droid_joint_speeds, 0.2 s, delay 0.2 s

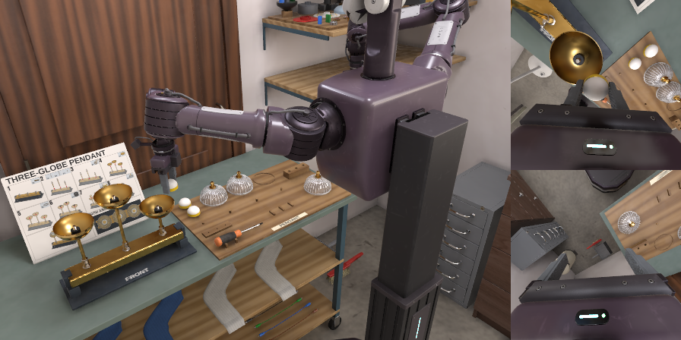R joints -23 129 23 109 -76 32 156, 424 -368 365, -7 -3 -100, 48 88 -6, 110. L joints 109 54 -120 83 -76 12 -21, 528 375 242, 1 0 -100, 66 -75 1, 46. Torso joints 855. Base. Camera -579 797 933, 72 -49 -49, -58 -81 -4

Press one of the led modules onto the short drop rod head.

[-0.01, 0.00, 0.00, -0.01, 0.00, 0.00, -0.01, 0.00, -0.14, 0.03, 0.01, -0.05, 0.07, -0.07, 0.32, 0.67, 0.000, 0.000, 0.000, 0.00]
